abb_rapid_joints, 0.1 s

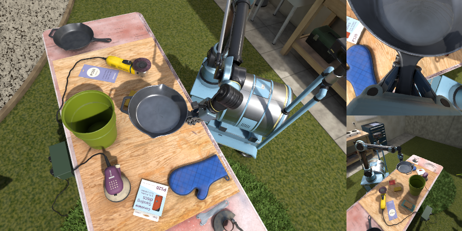R joints -99 8 106 -29 87 -95, 287 616 226, 46 12 -88, 25 -97 -1, 5. Camera 264 1097 1082, 10 -48 -87, -93 -35 8
MoveAbsJ [-98.9,7.7,106.3,-29.4,87.2,-94.6], vmax, fine, tool0;
g_MoveTo 5.4;

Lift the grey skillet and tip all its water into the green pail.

MoveAbsJ [-98.8,7.3,101.3,-33.9,85.8,-94.4], vmax, fine, tool0;
g_MoveTo 0.4;
